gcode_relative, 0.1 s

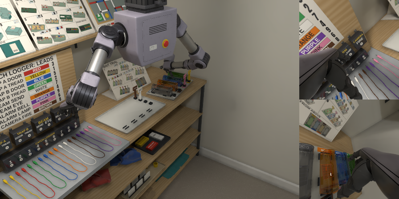R 329 -545 156, -10 -33 -94, 89 -44 6, 61, tips 15 -5 124, 25 98 126, 5 43 74, -11 40 66, -27 37 59. L 246 377 204, 0 0 -100, -100 0 0, 96, tips 15 12 123, 26 -105 124, 5 -106 125, -16 -106 122, -40 -102 103. Base. Camera -1062 965 1060, 64 -59 -49, -69 -73 -2

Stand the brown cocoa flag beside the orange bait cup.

T1 G91 G1 X5.8 Y16.3 Z0.2 A0.0 B0.0 C6.6 S61.6
